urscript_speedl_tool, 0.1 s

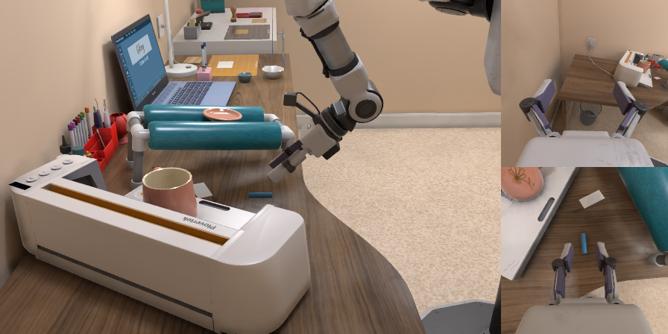R 43 465 957, -73 68 7, 10 0 100, 39. L 419 270 290, -100 7 -1, -1 -10 100, 96. Camera 531, -1 43 90, 100 2 0

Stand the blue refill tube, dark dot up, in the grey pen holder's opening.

speedl(in_tool([-0.041, 0.003, 0.062, 0.00, 0.00, 0.00]), a=5) # right
rq_move(164) # right
speedl(in_tool([0.000, 0.000, 0.000, 0.00, 0.00, 0.00]), a=5) # left
rq_move(0) # left
